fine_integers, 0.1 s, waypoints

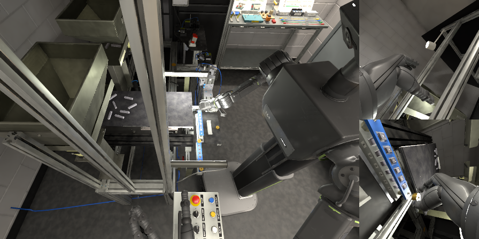R 252 -391 937, -2 -51 -86, 100 -3 0, 9, tips 12 25 104, 13 54 105, 6 38 53, -8 35 48, -18 35 43. L 548 193 1457, 15 -98 13, -88 -19 -43, 81, tips 13 10 103, 18 -89 104, 3 -89 105, -11 -90 102, -24 -88 86. Base. Camera 533 235 1793, -11 -55 -83, -99 17 2
25190,-39071,93684,19504,19006,-5365,870,1247,2450,10448,1260,5392,10550,556,3769,5313,-799,3493,4773,-1829,3544,4300,54811,19321,145652,10088,-13761,17237,8060,1262,1029,10332,1775,-8899,10427,332,-8947,10526,-1057,-9013,10209,-2364,-8787,8574,0,0,0

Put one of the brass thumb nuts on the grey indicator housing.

26406,-39076,92484,18885,19523,-5174,0,1290,3311,10241,1379,4546,10333,555,3791,5297,-804,3517,4755,-1811,3564,4274,54773,19367,145665,10074,-13768,17251,8060,1262,1028,10332,1775,-8898,10428,332,-8947,10526,-1057,-9014,10208,-2364,-8787,8575,45,55,-1
